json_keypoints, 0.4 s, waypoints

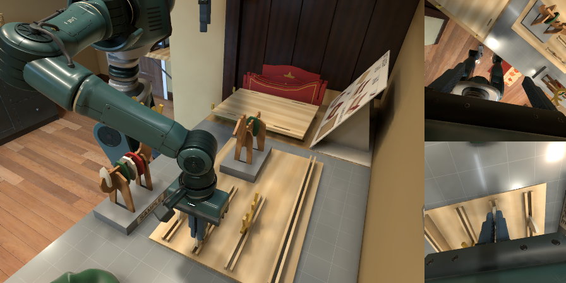R 323 -574 62, -1 0 -100, -93 37 1, 5. L 284 -51 374, 0 0 -100, 0 -100 0, 110. Base. Camera 373 -945 543, -5 83 -56, 100 8 2
{"right": {"points": [323.8, -574.5, 181.8, 334.5, -578.8, 61.7, 311.6, -569.6, 61.8]}, "left": {"points": [284.3, -51.1, 494.3, 284.5, -116.2, 374.4, 284.3, 13.8, 374.2]}, "base": [0.0, 0.0, 0.000]}

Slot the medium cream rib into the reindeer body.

{"right": {"points": [338.8, -540.0, 305.5, 348.4, -540.0, 185.4, 328.4, -539.5, 185.5]}, "left": {"points": [284.2, -51.1, 494.3, 284.5, -116.3, 374.4, 284.3, 13.7, 374.3]}, "base": [-0.1, 0.1, 0.000]}
